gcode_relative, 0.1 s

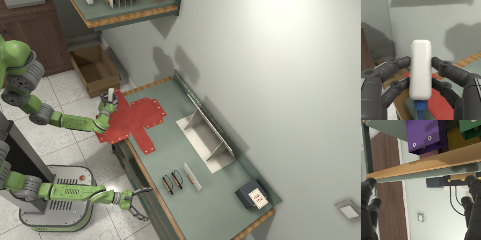R 644 -218 844, 93 -5 -37, 8 99 8, 126, tips 18 -74 147, 18 74 147, -18 74 147, -18 -74 147. L 372 430 910, 7 99 -12, 100 -7 0, 25, tips 18 20 146, 18 -21 146, -18 -20 145, -18 21 146. Base. Camera 621 -559 2108, 13 57 -81, 99 -2 15

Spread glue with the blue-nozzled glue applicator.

T2 G91 G1 X-0.4 Y-21.9 Z-0.1 A0.0 B0.0 C-1.6 S9.6
